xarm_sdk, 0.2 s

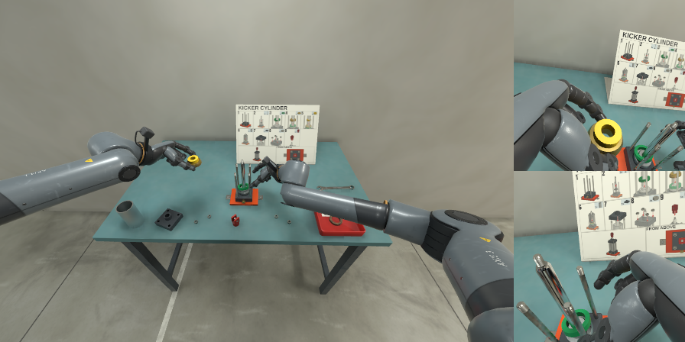R 657 8 126, 8 68 -73, 98 -20 -8, 42, tips 16 7 123, 27 86 125, 6 44 75, -13 40 66. L 610 218 246, 7 -72 -69, -97 -21 11, 25, tips 17 -18 124, 26 -75 125, 6 -45 63, -14 -43 56. Base. Head 0 42. Camera 134 0 635, 74 0 -67, 0 -100 0
right.set_servo_cartesian([656.6, 7.5, 126.2, -173.4, -43.1, 73.9])
right.set_gripper_position(370)
right.move_thumb(16.5, 6.5, 123.4)
right.move_index(27.1, 85.9, 124.7)
right.move_middle(5.6, 43.7, 74.7)
right.move_ring(-13.1, 40.1, 66.5)
left.set_servo_cartesian([609.5, 218.4, 245.6, 171.1, -45.3, -71.7])
left.set_gripper_position(223)
left.move_thumb(16.6, -18.4, 123.7)
left.move_index(26.1, -75.4, 124.8)
left.move_middle(5.6, -44.8, 63.5)
left.move_ring(-13.6, -42.8, 56.1)
base.move(0.0, 0.0, 0.0)
head.move(0.0, 42.0)

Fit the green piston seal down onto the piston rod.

right.set_servo_cartesian([656.6, 7.2, 125.6, -173.3, -43.1, 73.9])
right.set_gripper_position(372)
right.move_thumb(16.6, 5.8, 123.4)
right.move_index(26.9, 86.0, 124.7)
right.move_middle(5.6, 43.7, 74.8)
right.move_ring(-13.3, 40.0, 66.1)
left.set_servo_cartesian([609.3, 218.4, 245.8, 171.1, -45.3, -71.7])
left.set_gripper_position(91)
left.move_thumb(18.9, -31.2, 121.7)
left.move_index(25.2, -62.9, 122.6)
left.move_middle(5.6, -44.8, 63.4)
left.move_ring(-13.5, -42.8, 56.0)
head.move(0.1, 42.0)
